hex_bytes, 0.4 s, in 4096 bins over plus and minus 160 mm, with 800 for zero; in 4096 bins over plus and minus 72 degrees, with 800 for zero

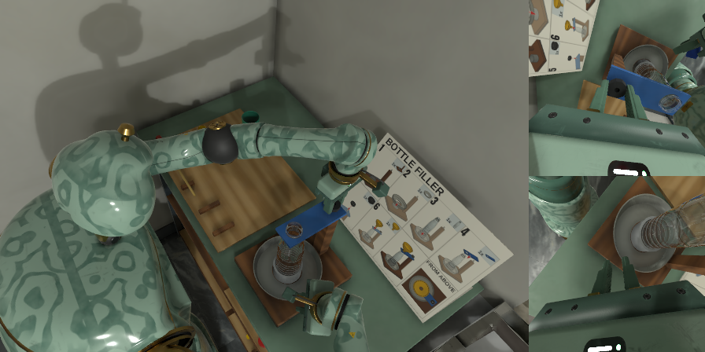R 113 929 307, -26 89 38, 11 -36 93, 20. L 183 771 491, 0 100 0, -75 0 -66, 30. Base. Camera 1845, 2 80 59, 100 -2 0

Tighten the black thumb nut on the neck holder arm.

800800800800800800D248068007FB8038067A497F800800800
